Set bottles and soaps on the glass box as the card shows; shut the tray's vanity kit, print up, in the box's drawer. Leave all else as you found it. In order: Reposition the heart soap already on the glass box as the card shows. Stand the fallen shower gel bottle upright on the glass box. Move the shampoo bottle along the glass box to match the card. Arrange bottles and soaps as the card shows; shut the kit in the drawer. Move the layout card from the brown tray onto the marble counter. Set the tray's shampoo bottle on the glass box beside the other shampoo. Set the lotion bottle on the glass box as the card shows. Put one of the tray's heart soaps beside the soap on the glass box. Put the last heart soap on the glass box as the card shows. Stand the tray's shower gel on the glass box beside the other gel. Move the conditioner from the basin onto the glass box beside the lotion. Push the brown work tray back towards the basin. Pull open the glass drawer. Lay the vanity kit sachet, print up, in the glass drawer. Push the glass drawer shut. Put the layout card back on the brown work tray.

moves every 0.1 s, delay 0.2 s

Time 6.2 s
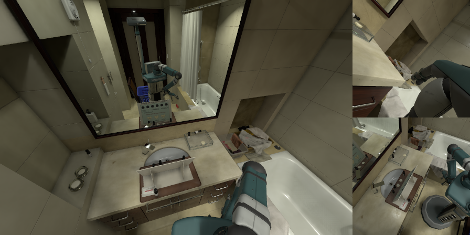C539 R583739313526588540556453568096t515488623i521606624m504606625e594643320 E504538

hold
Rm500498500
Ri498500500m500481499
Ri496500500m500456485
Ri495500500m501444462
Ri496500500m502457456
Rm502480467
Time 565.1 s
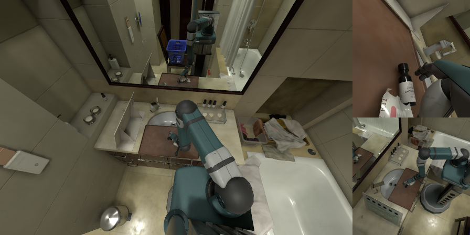C555 R498740357512595528433487573096t513476616i521618617m504618618e511604331 E508555

R499503499496498497500t502503502i500497503m500497502
R498501496501496497500t501507503i500496502m500496501
R497500494504494497500t501501501i500497502m500498501
R497501493505493497500t501505503i500496502m500498501
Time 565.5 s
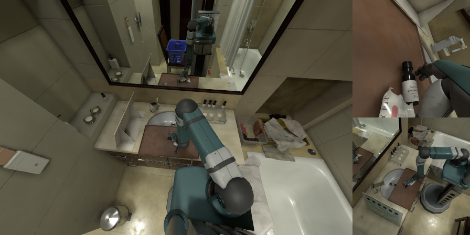C555 R498741357517596522431496572096t514477617i521617618m504616620e510603330 E508555

R498501493505492497500t502512504i500492503m500495501
R498501493506492496500t502503502i500496503m500496503
R498501494506492497500t501502502i500497503m500497503
R498501494506493497500t502501501i500505498m500498502
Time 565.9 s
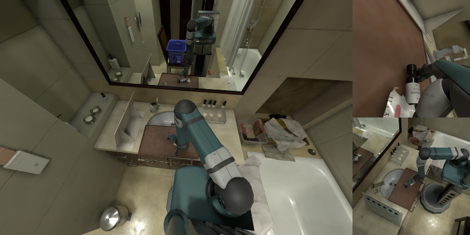C555 R498741354519594530424495564096t514482619i521610621m504612621e509604330 E508555

R499501492506493497500t501503502m500496503
R499501491507493497500t501505501i501494502m500498500
R499502492508492497500t501513504i501486506m500496501
R499502492509492496500t502526504i500477507m500492500
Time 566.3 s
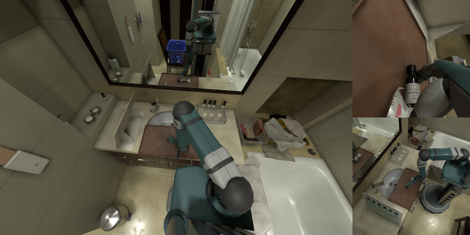C555 R497740352520589541416494554096t513485621i520613620m504608624e507606329 E508555

R499502494507494497500t503535504i500474506m500489501
R499503496503497499500t503527503m500489502
Rt504484497i502511497m500506500
Rt504472496i503517496
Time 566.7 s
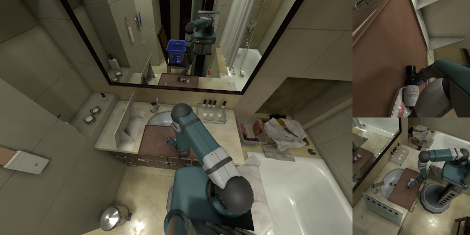C555 R497740351520584550412493547076t512506625i519595627m504600625e505609329 E508555

Rt506468493i503519494
Rt507476493i502508497
Rt508485494i499500500
Rt507493497i499496501
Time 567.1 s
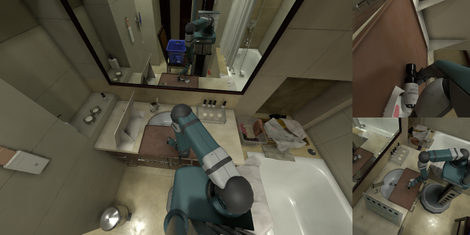C555 R497740350520584550412493546096t512485621i522610623m504607625e505609328 E508555

Rt506499500i499496502
Rt505504502i500497501
Rt504506503
R500498501t504508504
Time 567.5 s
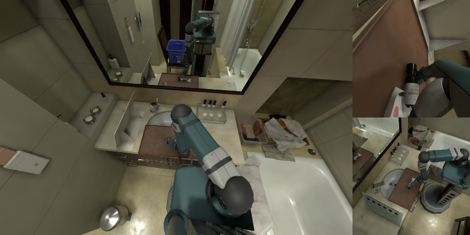C555 R497740350520584550412493546096t516475618i521607623m504607624e505609328 E508555

R499492502t504509504
R499486502t503510504
R500481502500501501500t499507502i500501500
R501479503499503502500t496511503i500494502m500493501
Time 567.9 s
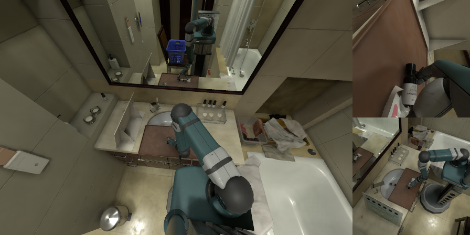C555 R497738350520584550412493546096t519483621i521606624m504607624e505606328 E508555

R502482502497506505500t496511502i500489502m500489501
R504487500494510509500i500489501
R506490499491515512500t499510500i500488500m500488500
R507491499490518514500t499506501i500499500m500499500
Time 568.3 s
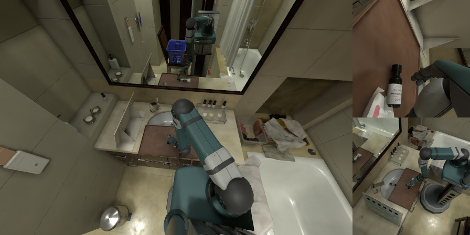C555 R497730351518587546415490552089t516495625i521598626m504599625e507598328 E508555

R508492498489518515500t499500500i500501500m500499500
R508492498490519515500t500502500i500499500m500499500
R508493498490519515500t501517500i500486500m500492500
R508493498490519514500t502534497i500477499m500487499
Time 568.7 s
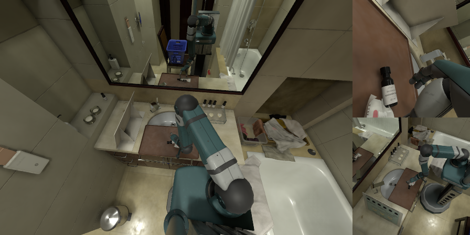C555 R500727350509595529434484574079t515500625i521594626m504595625e511593328 E508555

R507494498491518513500t500500499i500499500m500497500
R506495498492515511500
R505496498494512509500i500512500
R504497499497508506500
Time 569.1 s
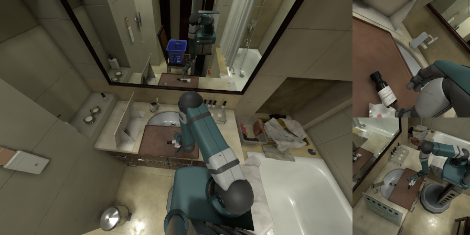C555 R502724348495599515460484590050t516518625i521581626m504586625e515589328 E508555

hold
hold
R495504498496500499500
R490508496492500499500
